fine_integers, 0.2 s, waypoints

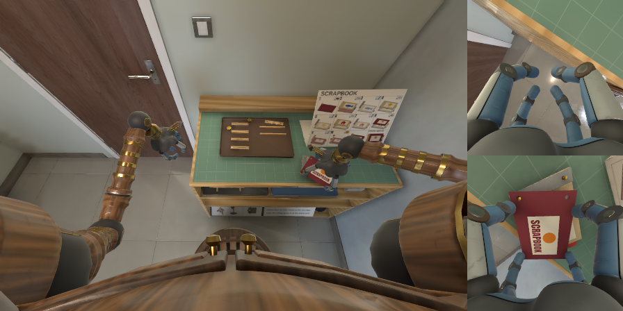R 461 -447 43, 13 -10 -99, 8 -99 11, 140, tips 0 -83 179, 76 1 179, 3 77 179, -80 -2 179. L 612 280 34, 14 -25 -96, -29 -94 20, 40, tips 0 30 179, 30 0 179, 0 -29 179, -30 0 179. Base. Camera 102 -3 849, 50 -1 -87, -3 -100 0
46150,-44659,4315,30237,1392,1899,14000,0,-8275,17882,7585,116,17870,309,7685,17857,-8006,-240,17855,61232,27979,3425,28731,-4075,2528,3976,0,2987,17899,2955,0,17890,-1,-2949,17893,-2953,1,17871,0,0,0

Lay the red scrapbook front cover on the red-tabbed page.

46401,-44656,4365,30146,1921,1967,12517,0,-8114,17889,7148,15,17862,48,7077,17845,-7235,5,17858,61222,27980,3435,28722,-4074,2544,4047,0,2983,17903,2993,0,17906,-1,-2987,17908,-3014,1,17903,2,4,-3
